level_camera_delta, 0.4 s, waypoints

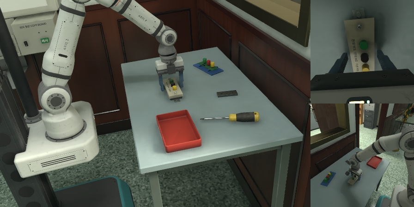R -4 629 1180, 1 100 0, 99 -1 17, 74. Base. Camera 1414, -6 51 86, 99 12 0

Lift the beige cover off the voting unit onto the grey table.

R500499500500500500478
